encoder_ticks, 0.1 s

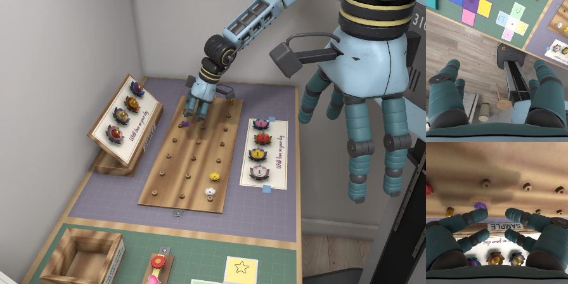R joints -27 79 -7 107 -124 38 131, 417 -430 49, 42 3 -91, 18 98 11, 22, tips 19 -19 109, 19 19 109, -19 19 109, -19 -19 109. L joints 140 63 -105 124 -54 103 -28, 330 219 440, 0 0 -100, 0 -100 0, 112, tips 19 66 131, 19 -66 131, -19 -66 131, -19 66 131. Torso joints 786. Base. Camera 534 523 715, -15 -77 -62, -98 20 -2
1739,2943,1969,3268,632,2476,3536,22,19,-19,109,19,19,109,-19,19,109,-19,-19,109,3642,2766,859,3460,1430,3218,1731,112,19,66,131,19,-66,131,-19,-66,131,-19,66,131,786,0,0,2048

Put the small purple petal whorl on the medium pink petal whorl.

1803,2868,1936,3164,617,2429,3484,21,19,-19,109,19,19,110,-19,19,110,-19,-19,109,3642,2766,859,3460,1430,3218,1731,112,19,66,131,19,-66,131,-19,-66,131,-19,66,131,786,0,0,2048
